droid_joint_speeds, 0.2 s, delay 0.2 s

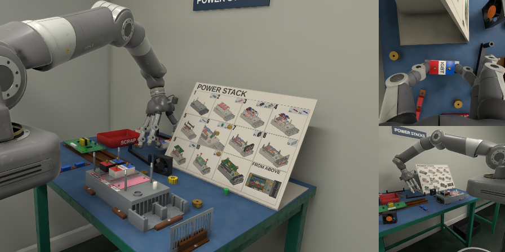R joints -8 67 15 51 -61 94 -164, 744 81 55, -11 -36 -93, -96 30 0, 55, tips 0 -40 176, 30 104 173, 0 39 178, -30 103 173. Torso joints 747. Base. Camera -194 -564 391, 84 49 -24, 52 -85 6

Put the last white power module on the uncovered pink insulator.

[0.01, -0.31, -0.03, 0.07, 0.02, 0.23, -0.12, 0.74, 0.000, 0.000, 0.000, 0.000, 0.000, 0.000, 0.000, 0.000, 0.000, 0.000, 0.000, 0.000, 0.000, 0.000, 0.000, 0.00]
